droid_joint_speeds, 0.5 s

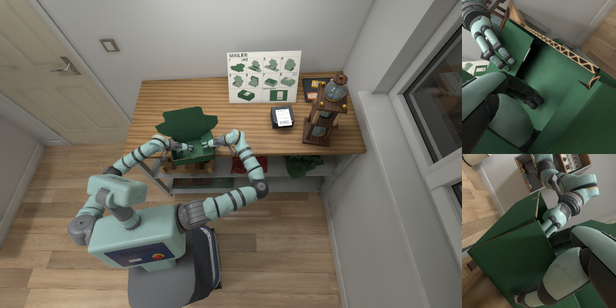R joints 25 77 -4 99 -70 76 73, 500 -320 888, 34 35 -88, 1 93 37, 55, tips 13 8 105, 18 75 105, 3 75 105. L joints 86 13 -52 80 87 -76 1, 516 -178 865, 24 -5 -97, 4 100 -4, 41, tips 10 -16 103, 16 -68 105, 3 -70 105. Torso joints 145. Base. Camera -166 -419 2001, 47 -1 -88, -16 -98 -8

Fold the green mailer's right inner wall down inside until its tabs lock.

[0.15, 0.10, -0.16, 0.06, -0.22, -0.09, 0.12, 0.47, 0.003, 0.008, -0.001, 0.000, -0.009, 0.000, 0.000, -0.008, 0.000, 0.00, 0.00, 0.00, 0.00, 0.00, 0.00, 0.00, 0.40, 0.000, 0.000, 0.000, 0.000, 0.000, 0.000, 0.000, 0.000, 0.000, 0.000, 0.000, 0.000, 0.000]
